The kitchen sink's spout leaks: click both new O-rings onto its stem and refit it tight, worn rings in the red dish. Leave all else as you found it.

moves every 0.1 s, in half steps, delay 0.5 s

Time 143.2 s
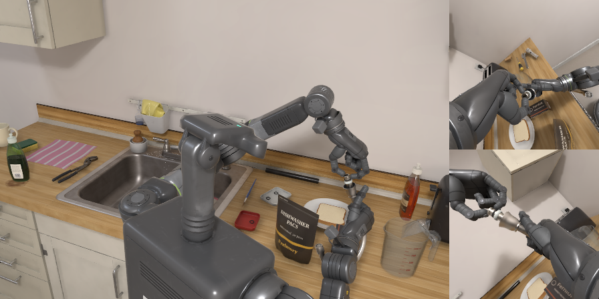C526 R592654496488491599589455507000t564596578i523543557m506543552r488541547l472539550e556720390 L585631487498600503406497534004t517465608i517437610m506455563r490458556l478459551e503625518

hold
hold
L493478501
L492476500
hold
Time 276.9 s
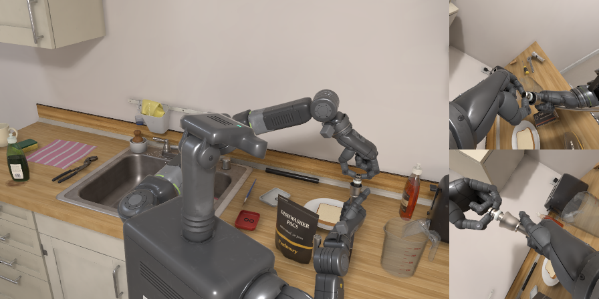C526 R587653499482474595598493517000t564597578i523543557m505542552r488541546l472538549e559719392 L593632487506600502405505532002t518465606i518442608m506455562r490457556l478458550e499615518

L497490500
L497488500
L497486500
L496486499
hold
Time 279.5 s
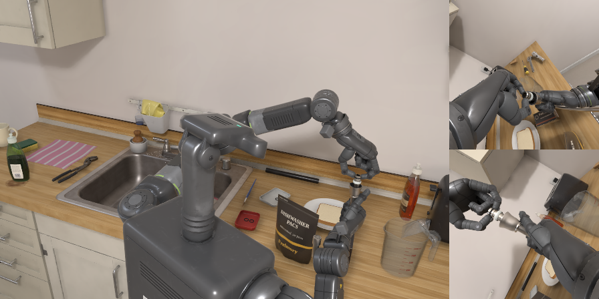C526 R587653499482474595598494517000t564597578i523543557m505542552r488541546l472538549e558719392 L593632488506600502405505532004t518467607i518440609m506455562r490457556l478458550e499616518

Li500501500m500500505r500500503l500501504
Li500501500r500500502l501501504
Lm500500502r500500502
Lr500500502
hold
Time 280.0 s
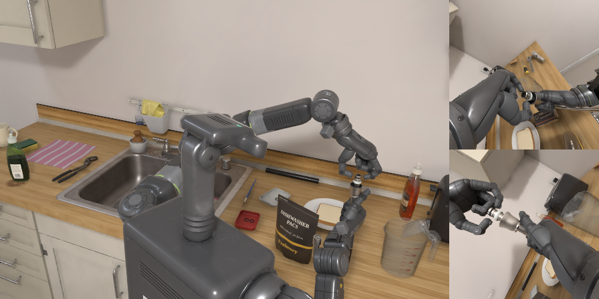C526 R588653499482474595598494517000t564597578i523543557m505542552r488541546l472538549e558719392 L593633488506600502405505532013t518473607i517433608m506457569r490459560l478460554e499616518

Lr500501501
L497496497
L494496491
L494496489
hold
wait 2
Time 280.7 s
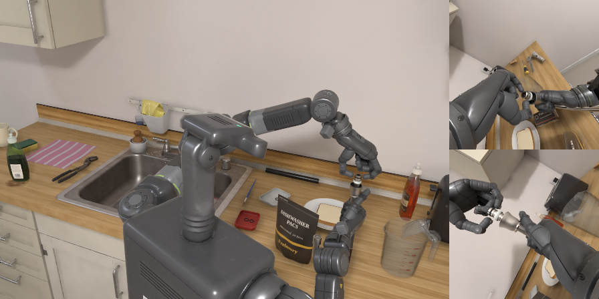C526 R587653499481474595598494517000t564597578i523543557m505542552r488541546l472538549e558719392 L593633488506600502405505532011t518471607i517434608m506457574r490459565l479461559e499616518

L499496499
L497496497
L496494496
hold
hold
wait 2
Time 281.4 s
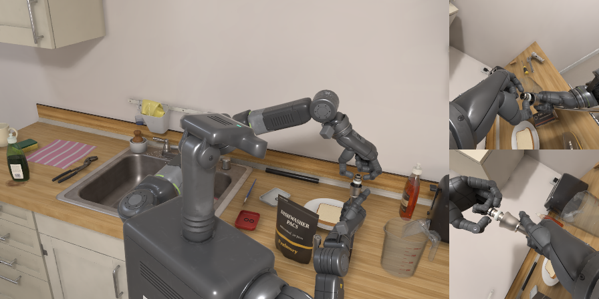C526 R587653499481474595598494517000t564597578i523543557m505542552r488541546l472538549e558719392 L592632486506600502405505532011t518471607i517434608m506457574r490460566l479461559e499615518

hold
hold
L499496501
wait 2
L497498497
hold
Lt500497500i500503500
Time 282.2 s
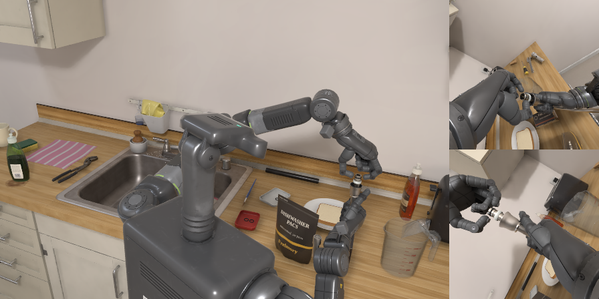C526 R587653499481474595598494517000t564597578i523543557m505542552r488541546l472538549e558719392 L592632486506600502405505532011t518471607i517434608m506457574r490460566l479461559e499615518

L497500500t500495500i501505500
L499500501i501505500
Li501505500
Lt500503499i500501499
Lt501492495i502510494m500500499r500500499l500500499
Lt502481489i503518488m500500497r500500497l500500497
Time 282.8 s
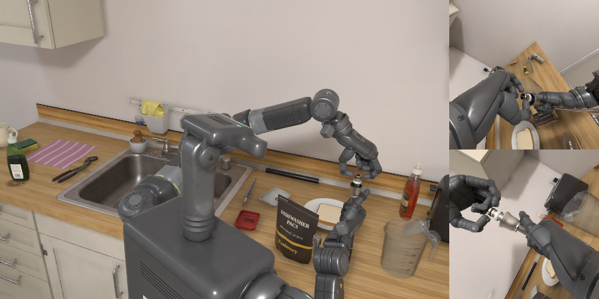C526 R587653499481474595598494517000t564597578i523543557m505542552r488541546l472538549e558719392 L592632486506600502405505532010t518471607i517435608m506457574r490460566l479461559e499615517

Lt503475484i505523483l501500497
Lm500500497r500500497
Lt503474483i505526482m500500497r500500497l501499498
Lm500500497l501499498
Li506526480m500500497r500500497l500500498
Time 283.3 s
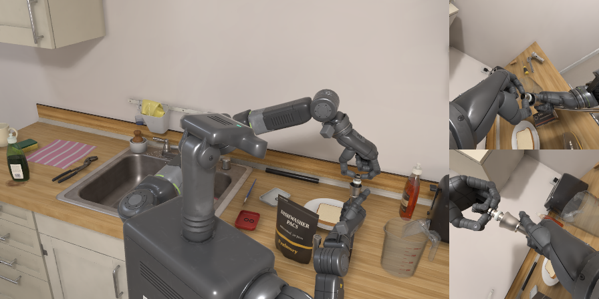C526 R587653499481474595598494517000t564597578i523543557m505542552r488541546l472538549e558719392 L592632486506600502405505532004t518468606i519440607m506457573r490460565l478461559e500615517

Lm500500497l500500498
Lt503480488i505521486
Lt501493496i502508496m500500501r500500501l501500500
Lt500501500i500499500m500500502l501500501
hold
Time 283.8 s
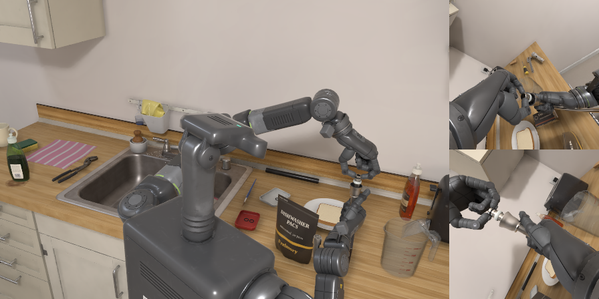C526 R588653499481474595598494518000t564597578i523543557m505542552r488541546l472538549e558719392 L592632486506600502405505532003t518466607i518440608m506457568r490460561l479460555e500615517

Lt500502500i499498500l500500501
Lt500503501i499497500
Lt500503500i500497500
Lt500503500i500498500
Lt500501500m500500503r500500502l500500502
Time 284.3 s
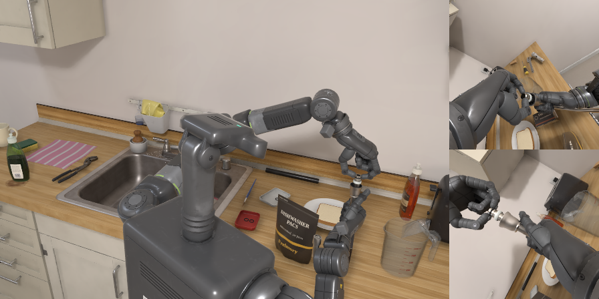C526 R588653499481474595598494518000t564597578i523543557m505542552r488541546l472538549e558719392 L592632486506600502405505532004t518467606i518439608m506457568r490460560l479460554e500615517

Lm500500504
Lt500499500m500500505r500500502l500500503
Lr500500502
Lr500500502l500500502
Lm500500501r500500502
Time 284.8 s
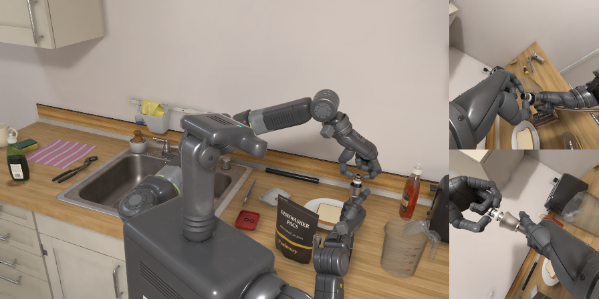C526 R587653499481474595598494517000t564597578i523543557m505542552r488541546l472538549e558719392 L592632487506600502405505532009t518470607i518436608m506457568r490460560l479460555e500615517

Lr500500502
Ll501501501
L499496499
Li500501499
hold
L497498500
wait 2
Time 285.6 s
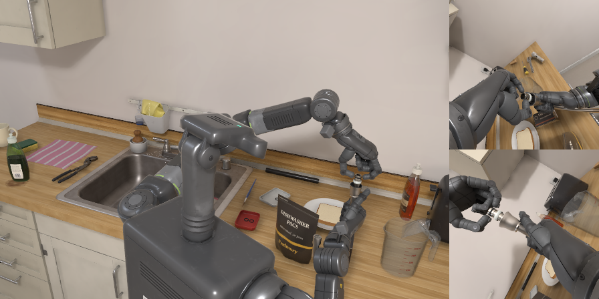C526 R587653499481474595598494517000t564597578i523543557m505542552r488541546l472538549e558719392 L592632487506600502405505532009t518470607i518435608m506457574r490460566l478460559e500615518

hold
Lt500495499i501505500
L497500500
Lt500496500i500505500
Lt500499499i500502499
Lt501494496i501507496m500500498r500499498l500499498
Lt502488493i503512493m500500497r500500497l500500497
Lt501487493i502512493m500500497r500500497
Lt501486493i502514493m500500497r500500497l501500498
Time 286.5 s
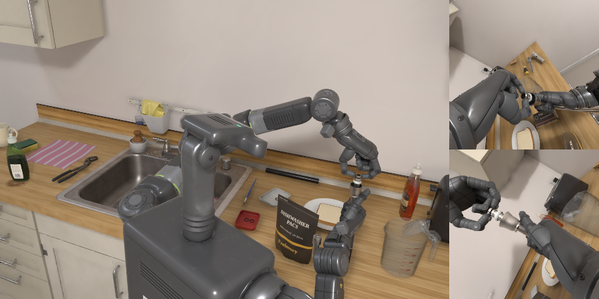C526 R588653499481474595598494517000t564597578i523543557m505542552r488541546l472538549e558719392 L592632487506600502405505532004t518467606i518439608m506457574r490460566l479461559e500615517

Lt501486493i502514492m500500497r500500497l501499498
Lm500500497r500500497l501499498
Li502515492m500500497r500500497l500500498
L497494497t500489494i498512493m500500497l500500498
L497490497t500492496i498509495r500499498
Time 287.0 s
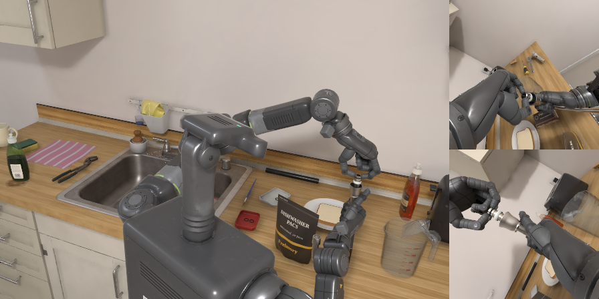C526 R587653499482474595598494517000t564597578i523543557m505542552r488541546l472538549e558719392 L592632487506600502405505532003t518466606i519440607m506457571r490460563l479461557e500615518

L497486500t501494497i501507496m500499499l500499499
L496484499t501493497m500499500r499498500l500499500
hold
Lt501491495i502509495m500500501
hold
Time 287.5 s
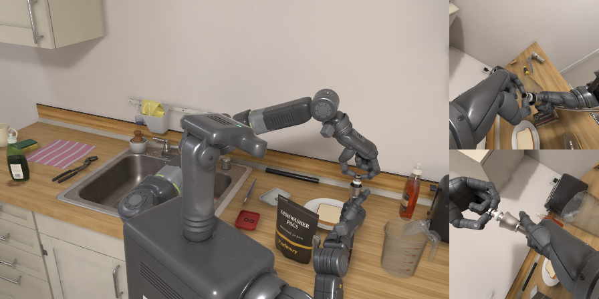C526 R587653499482474595598493517000t564597578i523543557m505542552r488541546l472538549e558719392 L592632487505600502405505532003t518466606i519440608m506457566r491460559l479460554e500615517

Lt501490495i502510494
L499490499t501490494m500500499
Lt501489494i502511493r500500499
L497488497
Lt501488493i502512492r500499499l500500499
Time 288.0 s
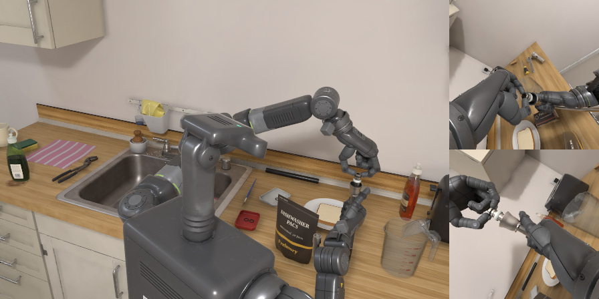C526 R587652499481475595598493517000t564597578i523543557m505542552r488541546l472538549e559718392 L592630487505600502405504532003t518466607i518440608m506456566r490458558l479459553e500614517

Lt501487492i502513491m500499499
hold
Lt501484491i501516490m500500499r500500499
L497490497t500486492i499513491m500500499
L497488497t500489494i499511493
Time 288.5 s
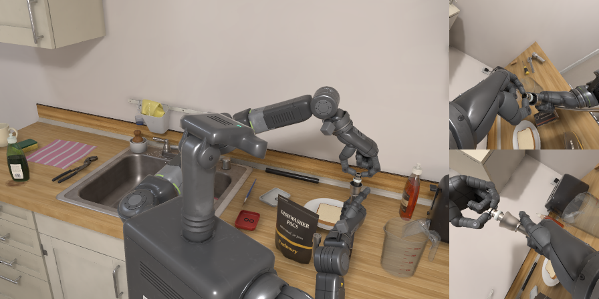C526 R587652499481475595598493518000t564597578i523543557m505542552r488541546l472538549e560718392 L592630487506600502405505532003t518466607i519441609m506456565r490458558l479459553e500614517

L497486500t501492495i501508494m500500501r500500501
hold
Lt501490494i501509494m500501502r500500502l501500501
Lt501489494i501510493
hold
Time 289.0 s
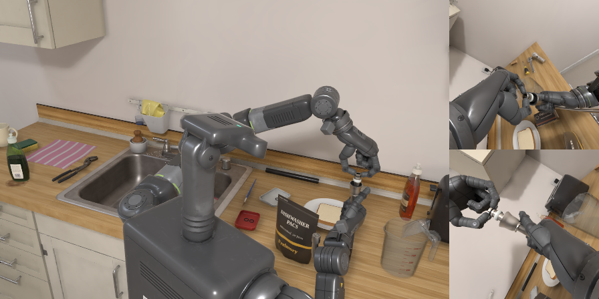C526 R587652498481475595598493517000t564596578i523543557m505542552r488541546l472538549e559718392 L592630487506600502405505532003t519467607i521441609m506455564r490458557l478459552e500614517

Lt501488493i502509495
L497488497t500491495i501506497m500500501l500500501
L497486497t500493496i501505498m500500502r500501501l500501502
Lm500500503r500501502
Li501505497
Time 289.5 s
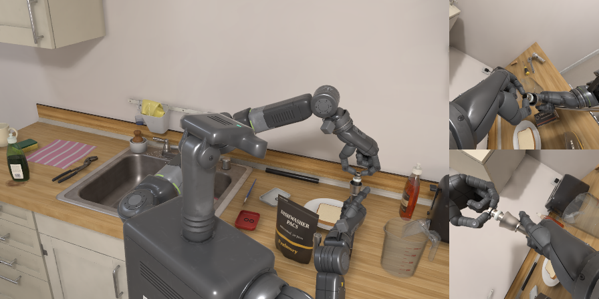C526 R587652499481475595598493518000t564597578i523543557m506542552r488541546l472538549e560718392 L592629487506600502405505532003t518467608i518442608m506456566r490458559l479459553e500614517

L497502500501500501500t500498499i500502499
Lt500503502i500500502m500500506r500501505l500501505
Lt499500502i500502502
Lt499497501
hold
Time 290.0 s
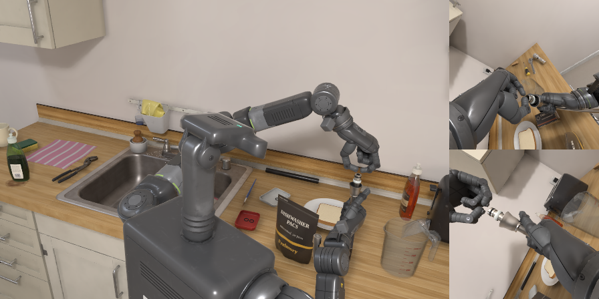C526 R588653499481475595598494518000t564597578i523543557m505542552r488541546l472538549e559718391 L592627487506600502405505532000t518462605i519446607m506456568r490459560l478460555e500613516

Lt501497499i501504498l501500500
Lm500500497r500500497l501500497
L497496500
Li500503498m500500497r500500497
Lm500500497r500499498l500499498
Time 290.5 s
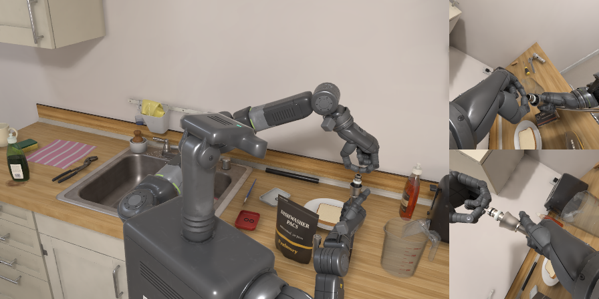C526 R588653499481474595598494517000t564597578i523543557m505542552r488541546l472538549e558719392 L592627487506600502405505532000t517461606i519448608m507457574r490460566l478461560e500613516

L497498497r500499498
Lm500500498
Lt500500499i500499499m499500500
Lt499506500i499492500m500500502r500500502l500500502
Lt500511501i499487500m500501504r500501505
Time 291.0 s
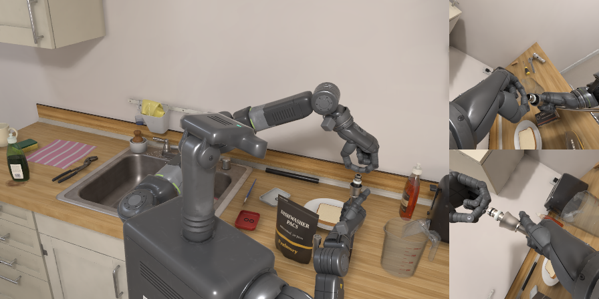C526 R587653499481474595598494517000t564597578i523543557m505542552r488541546l472538549e558719392 L592627487506600502405504532000t518460607i519449608m507456571r490460562l479461557e500613516

Lt500511500i499487500m500501504
Li499492500m500500502r500500502l500500502
Li499497500m500499502r500500501
hold
Li500501500l500501501
hold
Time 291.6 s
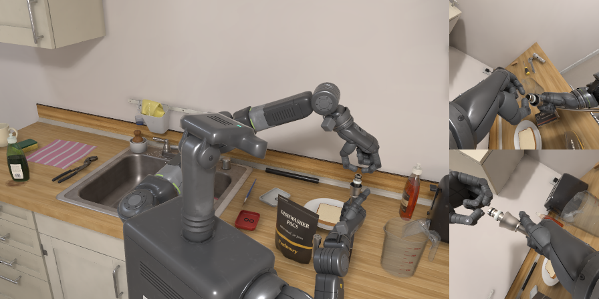C526 R587653499481474595598494517000t564597578i523543557m505542552r488541546l472538549e558719392 L592627487506600502405504532005t517468607i518439608m506457572r490460564l479460557e500613516

Lt500499500
hold
Ll501500500
L496500499
L494504497
L494508497
L496510499
L497508500
L499508499
L499506499
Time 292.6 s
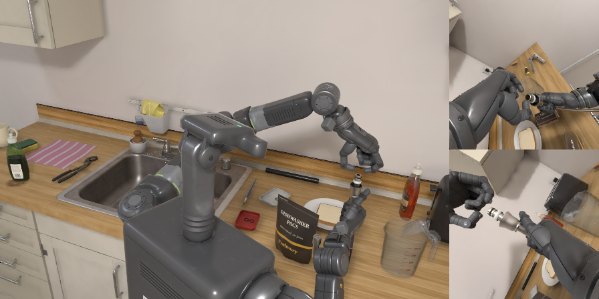C526 R588653499481474595598494517000t564597578i523543557m505542552r488541546l472538549e558719392 L592628487506600502405504532011t518471606i517434608m506456574r490460566l479461560e500613516

L497504500
L497502500
L497502500
hold
hold
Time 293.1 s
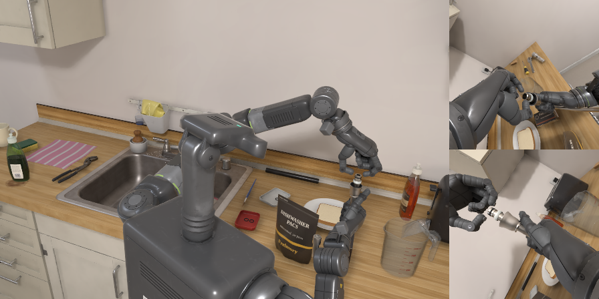C526 R587653499481474595598494517000t564597578i523543557m505542552r488541546l472538549e558719392 L592630487506600502405505532011t518471606i517434608m506456574r490460566l479461560e500615517

hold
L497498497
L497500497
L499502496
hold
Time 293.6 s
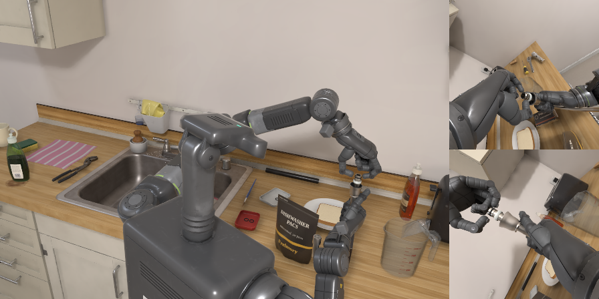C526 R587653499481474595598494517000t564597578i523543557m505542552r488541546l472538549e558719392 L592632487506600502405504532011t518471606i517434608m506456574r490460566l479461560e499615518

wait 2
L499500499t500496500i501505500
L500502497
Lt500496500i501505500
Lt500501500
Lt501491495i502510494m500500498r500500498l500500499
Lt503480488i504519486m500500497r500500497l500500497
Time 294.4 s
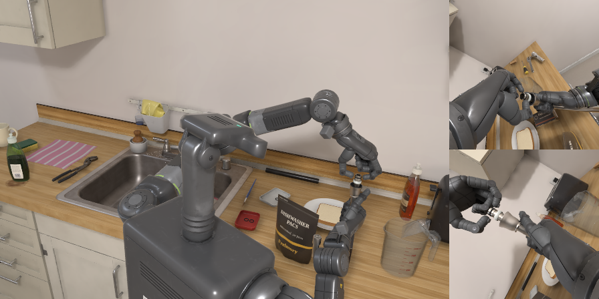C526 R588653499481474595598494517000t564597578i523543557m505542552r488541546l472538549e558719392 L592632486506600502405504532011t518471606i517434608m506456574r490460566l479461560e500616518

Lt504472481i505525480m500500497
Lt503474483m500500497r500500497l501500497
Lt503474483i506525481m500500497r500500497
Lt502478487i505523485m500500497l501499498
Lt501482490i504520488m500500497r500500497l500500498
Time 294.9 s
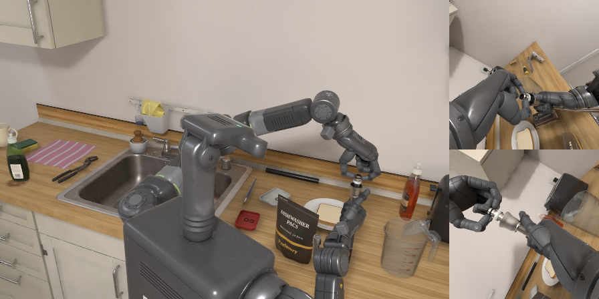C526 R588653499481474595598494517000t564597578i523543557m505542552r488541546l472538549e558719392 L592633486506600502405504532006t518469606i519440608m506456574r490460566l479461560e500616518

Lt501486492i504517490m500500497l500500498
Lt500486492m500500497r499500497l500500498
Lt500490494i503513492m500500497r499499497l500499498
Lt499495497i502508495m500500497l500499498
Lt499497498i501506497m500500497r500499498l500499498
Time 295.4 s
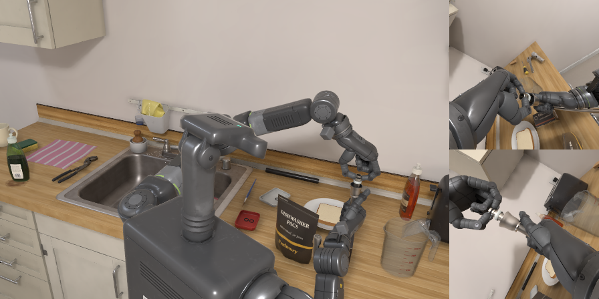C526 R588653499482474595598494518000t564597578i523543557m505543552r488541546l472538549e558719392 L592633486506600502405505532002t519465606i518440608m507456569r491460561l479461555e500616518

Lt498498499i499505498m500499498r500499499l500499499
L497496500t498499499i500504498m500499500r500498500
L497494500m500500502l500500501
L497494500t499500499i501503498m500500503r500499502l501500502
L499494501m500501504r500500503l501501503
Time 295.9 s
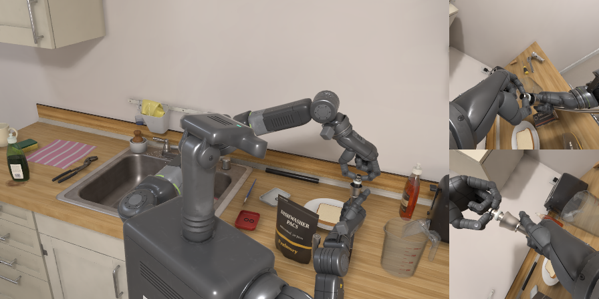C526 R587653499482474595598494517000t564597578i523543557m505542552r488541546l472538549e558719392 L592633486506600502405505532003t519466606i519440608m507456564r490459557l479460552e500616518

L499494501r500501503
L497494500m500500502
hold
hold
Li500502499
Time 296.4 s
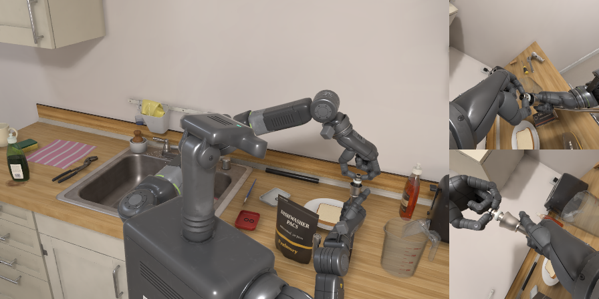C526 R587653499481474595598494518000t564597578i523543557m505543552r488541546l472538549e559719392 L592632486506600502405504532004t518467606i518440608m507456563r490458557l478459551e500616517

Lt500499500i500501500
Lt500501500i500499500
Lt500502500
Lt500503500i500498500
hold
Lt500501500
Lt500499500i500498500m500500502r500500502l500500502
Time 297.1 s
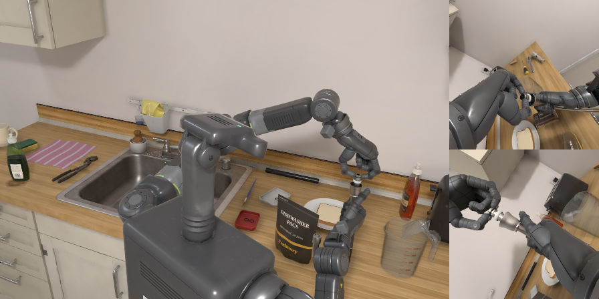C526 R587653499481475595598494518000t564597578i523543557m505543552r488541546l472538549e559719392 L592632486506600502405504532005t518468606i518440608m507456567r490459560l479460554e500615517

Lt500499500m500501504l500500503
Lm500501505r500500503
Li499499500m500500504l500500502
Lm500500503r500500502l500500502
Lr500500502
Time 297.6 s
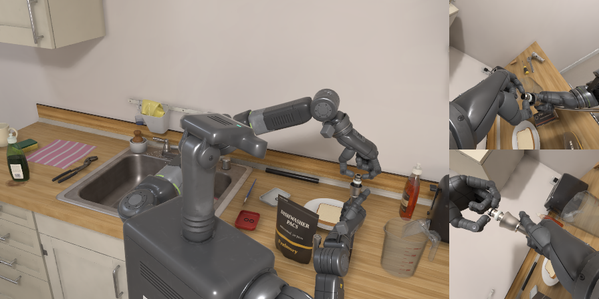C526 R587653499481474595598494517000t564597578i523543557m505543552r488541546l472538549e559719392 L592632487506600502405505532009t518471606i518438608m507456567r490459560l479460554e500615517

hold
Lr500501501l500501501
Lt500497500i501503500r500501501l501501501
Lt500495500i501506500
L497500500
Lt500502500
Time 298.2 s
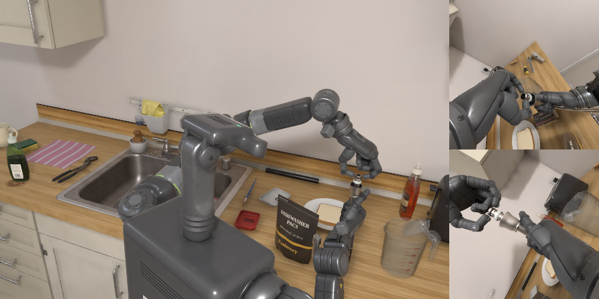C526 R588653499481474595598494517000t564597578i523543557m505543552r488541546l472538549e558719392 L592632486506600502405504532009t518470606i517435608m507457574r490459565l478460558e500615517

Lt501491495i502511494m500500499r500500499l500500499
Lt502479487i504520485m500500497r500500497l500500497
Lt503473482i505523481
Li505524481m500500497r500500497l501500497
Lt504472480i506526479m500500497r500500497
Li506527478m500500497l501499498
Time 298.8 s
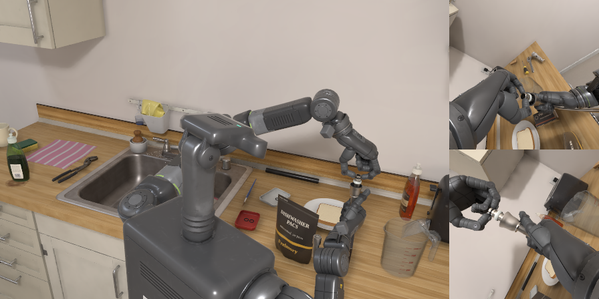C526 R588653499481474595598494517000t564597578i523543557m505543552r488541546l472538549e558719392 L592632487506600502405505532005t518468607i518439609m507457574r490460566l479461560e500616517

Lt504472479m500500497r500500497l500500498
Li507528477m500500497l500500498
Lm500500497r500499497l500500498
hold
Li507529476m500499498l500499499
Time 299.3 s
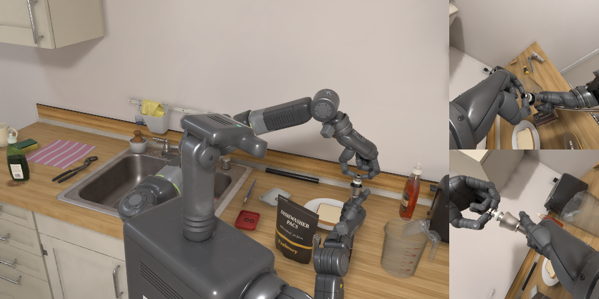C526 R588653499482474595598494517000t564597578i523543557m505543552r488541546l472538549e558719392 L592632487506600502405504532003t518466606i518440608m507457570r490460562l479461556e500616517

L499498499m500499498r499499499l500499499
L499490499
L497482500
L497476500m500499499r500499499l500499499
L497474500
L499472499
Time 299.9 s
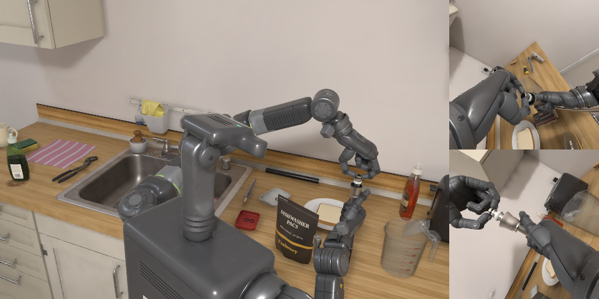C526 R588653499481474595598494518000t564597578i523543557m505543552r488541546l472538549e558719392 L592632487506600502405504532002t518465607i518439609m507457565r491459557l479460552e500616517

L499470499
L497472497t502473479i507529476
L494486497t502479484i506523483
hold
L497498500t502477482i506523480
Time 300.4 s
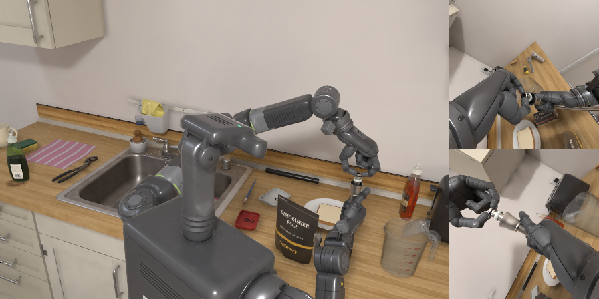C526 R587651499481474595598493518000t564597578i523543557m506543552r488541546l472538549e560718392 L592630487505600503405504532002t519464607i518440609m507455563r490458556l478459551e500614517

hold
Lt502476479i506523478
Lt502478481i506522480
Lt502481485i505519483r500499499l500499499
Lt501485489i504516487m500499499r500499498
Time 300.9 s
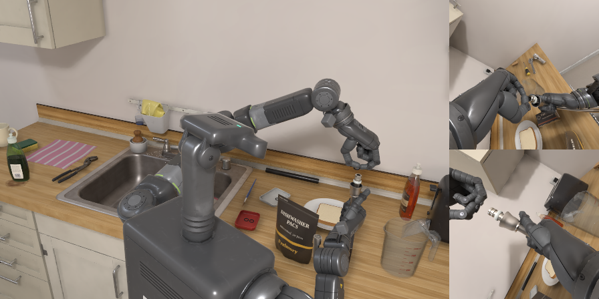C526 R587653499481474595598494518000t564597578i523543557m505543552r488541546l472538549e559719392 L592625487506600503405505532000t520459605i519447607m507455562r490458556l478458551e501612515

Lt500489492i503513490m500499498l500499498
Lt499493495i502509494m500499498r499499498
Lt499498498i501504497
Lt499500499i501502498m500501500r500499500l500500501
L499496499t499500500i500501499m500501502r500500501l500501501
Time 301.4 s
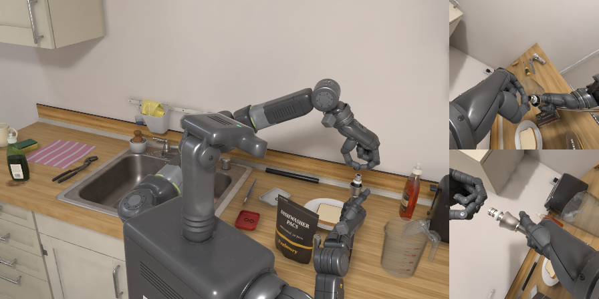C526 R588653499481474595598494517000t564597578i523543557m505543552r488541546l472538549e558719392 L592625487506600502405504532000t520459605i519447607m507455562r490457556l478458551e501612515

L497490500t499497499i500503499r500500502l501501502
L494484503500498500500r500501502
L490480515500492500500t500497499m500500502
L484480535500488500500
L474486562500480500500m500501501e469490519
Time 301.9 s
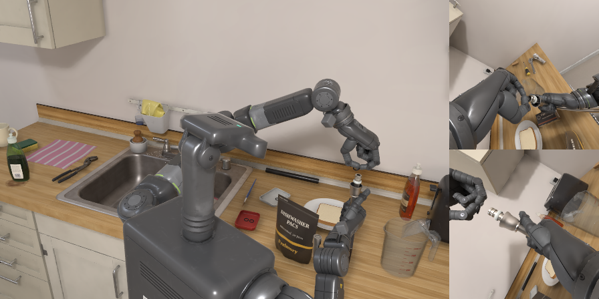C526 R587653499481474595598494517000t564597578i523543557m505543552r488541546l472538549e558719392 L592625487506600502405504532000t519460605i519447607m507454560r490456554l478457549e501612515

L465494582499472501500r500500501l501500501e457494528
L459502596499468501500e449500533
L458506600500466500500e449504533
L458506603500464500500e449506530
L458506600499464501500e453508526
